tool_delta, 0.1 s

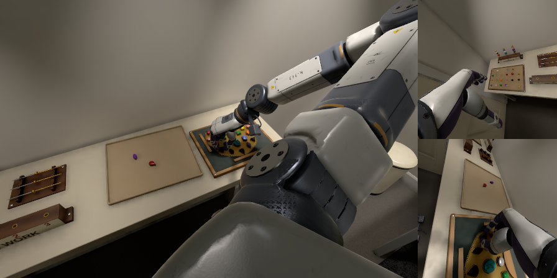R 43 522 466, 0 100 -1, -99 0 13, 6, tips 15 31 124, 16 60 125, 6 44 71, -10 40 63, -21 40 57. L -579 189 -38, 0 100 0, 86 0 -51, 96, tips 15 12 123, 21 -106 124, 4 -106 125, -13 -107 122, -28 -104 102. Head -59 46. Camera 566, 0 72 70, 100 0 0

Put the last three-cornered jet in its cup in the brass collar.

R499501506500500500497t500502500i500499500m500500500r500500500l501500501 L500500500 E501500
